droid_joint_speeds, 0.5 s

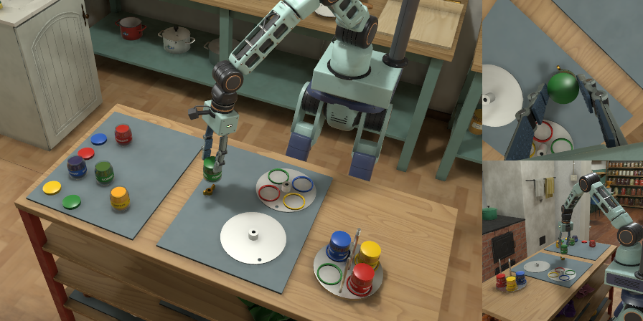R joints 10 42 -21 91 20 40 -7, 565 -256 941, 15 -10 -98, -54 -84 0, 53. Torso joints 397. Base. Camera 1589 257 1999, -68 -28 -68, -41 91 3

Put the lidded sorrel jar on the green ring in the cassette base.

[-0.43, 0.01, 0.01, -0.03, -0.08, 0.02, 0.33, 0.71, 0.000, 0.000, 0.000, 0.000]
